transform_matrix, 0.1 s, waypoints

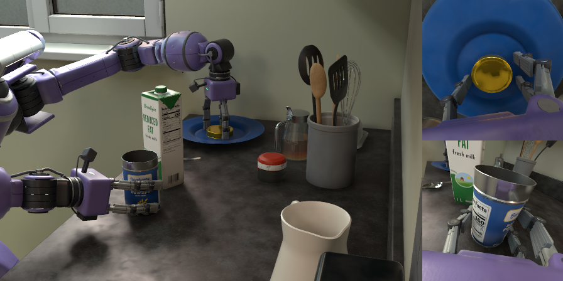R 590 -247 1018, 68 68 -26, 71 -71 0, 78. L 715 264 993, 0 0 -100, -39 92 0, 98. Camera 893 -1388 1563, -12 93 -34, 99 12 -1
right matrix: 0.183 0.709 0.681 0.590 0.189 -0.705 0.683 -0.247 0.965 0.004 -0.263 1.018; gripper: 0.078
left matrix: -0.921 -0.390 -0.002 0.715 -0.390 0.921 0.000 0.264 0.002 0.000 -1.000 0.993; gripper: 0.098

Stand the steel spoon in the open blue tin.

right matrix: 0.182 0.709 0.681 0.590 0.191 -0.705 0.683 -0.247 0.965 0.006 -0.264 1.019; gripper: 0.068
left matrix: -0.921 -0.390 -0.004 0.707 -0.390 0.921 0.002 0.243 0.003 0.003 -1.000 1.033
